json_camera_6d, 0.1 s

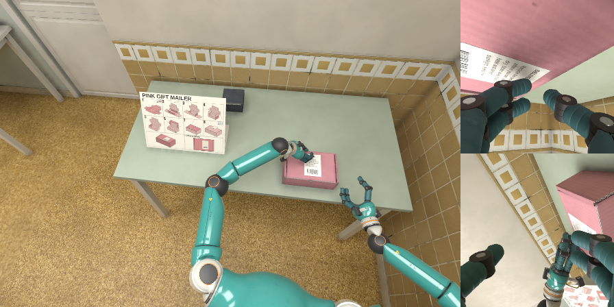R 497 132 1056, -10 -78 62, -39 61 69, 69, tips 0 -44 145, 12 43 147, -12 43 147. L 362 -4 1221, 69 11 71, -35 -82 46, 12, tips 0 15 146, 12 -14 147, -12 -14 147. Base. Camera 1174, -3 -51 -86
{"right": {"position": [0.497, 0.132, 1.056], "rotation": [0.915, 0.169, 0.366, -0.389, 0.606, 0.694], "gripper": 0.069, "thumb": [0.000, -0.044, 0.145], "index": [0.012, 0.043, 0.147], "middle": [-0.012, 0.043, 0.147]}, "left": {"position": [0.362, -0.004, 1.221], "rotation": [-0.634, 0.565, 0.529, -0.346, -0.818, 0.459], "gripper": 0.012, "thumb": [0.000, 0.015, 0.146], "index": [0.012, -0.014, 0.147], "middle": [-0.012, -0.014, 0.147]}, "base": [0.000, 0.000, 0.000]}

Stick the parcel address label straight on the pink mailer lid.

{"right": {"position": [0.496, 0.132, 1.056], "rotation": [0.915, 0.170, 0.365, -0.389, 0.605, 0.694], "gripper": 0.070, "thumb": [0.000, -0.044, 0.145], "index": [0.012, 0.043, 0.147], "middle": [-0.012, 0.043, 0.147]}, "left": {"position": [0.363, 0.013, 1.213], "rotation": [-0.635, 0.564, 0.528, -0.346, -0.818, 0.459], "gripper": 0.012, "thumb": [0.000, 0.015, 0.146], "index": [0.012, -0.014, 0.147], "middle": [-0.012, -0.014, 0.147]}, "base": [0.000, 0.000, 0.000]}
